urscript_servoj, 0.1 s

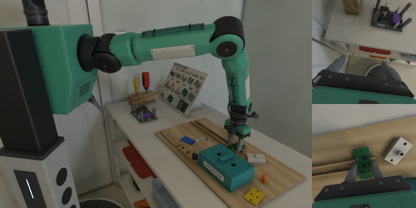R joints 33 102 -90 88 -70 36 -154, 228 -756 31, -1 0 -100, -77 -63 1, 43. L joints 14 23 -43 124 28 -85 3, 450 35 96, 33 -41 -85, -78 -62 0, 110. Torso joints 704. Base. Camera -644 -571 610, 90 19 -40, 20 -98 -3
servoj([0.5715, 1.7815, -1.5690, 1.5372, -1.2182, 0.6218, -2.6809]) # right
rq_move(156) # right
servoj([0.2476, 0.4012, -0.7420, 2.1711, 0.4818, -1.4751, 0.0542]) # left
rq_move(0) # left
set_torso([0.704])
set_base([0.000, 0.000, 0.0000])

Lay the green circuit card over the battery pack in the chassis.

servoj([0.5723, 1.7923, -1.5617, 1.5480, -1.2227, 0.6295, -2.6757]) # right
rq_move(174) # right
set_base([0.000, 0.000, -0.0002])
